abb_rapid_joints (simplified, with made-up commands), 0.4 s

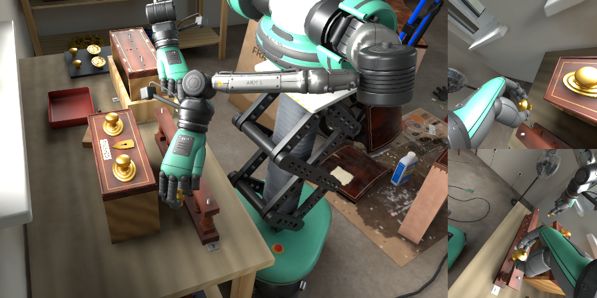R joints 130 42 -123 119 118 -34 -20, 412 -18 164, 2 0 -100, 18 98 0, 21, tips 14 29 124, 24 63 125, 6 65 125, -11 43 56, -22 42 51. L joints 122 49 -119 101 66 -79 95, 576 268 162, -2 2 -100, -76 -64 0, 21, tips 14 -29 124, 24 -64 125, 6 -66 125, -10 -43 56, -22 -41 51. Torso joints 235. Camera 838 775 773, -45 -61 -65, -83 55 6
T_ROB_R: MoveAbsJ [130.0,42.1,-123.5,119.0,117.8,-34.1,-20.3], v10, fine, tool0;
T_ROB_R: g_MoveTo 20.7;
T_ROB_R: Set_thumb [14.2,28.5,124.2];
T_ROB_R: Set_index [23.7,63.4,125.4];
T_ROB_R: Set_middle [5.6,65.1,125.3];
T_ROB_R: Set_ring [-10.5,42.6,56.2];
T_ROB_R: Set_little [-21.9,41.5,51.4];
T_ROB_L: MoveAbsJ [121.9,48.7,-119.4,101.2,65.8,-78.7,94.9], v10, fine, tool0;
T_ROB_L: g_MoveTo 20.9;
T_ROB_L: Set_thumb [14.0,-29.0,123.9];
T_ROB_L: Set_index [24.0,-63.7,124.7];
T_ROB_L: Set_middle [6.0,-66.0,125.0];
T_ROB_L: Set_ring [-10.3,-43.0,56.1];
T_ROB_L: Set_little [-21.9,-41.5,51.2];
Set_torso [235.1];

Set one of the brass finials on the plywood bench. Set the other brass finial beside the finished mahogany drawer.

T_ROB_R: MoveAbsJ [149.0,29.7,-139.7,128.1,92.1,-18.4,34.8], v200, fine, tool0;
T_ROB_R: g_MoveTo 5.8;
T_ROB_R: Set_thumb [15.9,49.5,117.3];
T_ROB_R: Set_index [21.7,51.1,121.5];
T_ROB_R: Set_middle [6.2,55.3,121.0];
T_ROB_R: Set_ring [-10.8,43.0,56.0];
T_ROB_R: Set_little [-21.1,40.7,52.2];
T_ROB_L: MoveAbsJ [121.4,51.2,-119.3,100.9,64.4,-69.7,82.4], v40, fine, tool0;
T_ROB_L: g_MoveTo 5.9;
T_ROB_L: Set_thumb [16.0,-42.0,119.9];
T_ROB_L: Set_index [23.0,-58.7,122.7];
T_ROB_L: Set_middle [6.0,-58.0,122.0];
T_ROB_L: Set_ring [-10.6,-42.6,55.6];
T_ROB_L: Set_little [-21.2,-40.7,51.9];
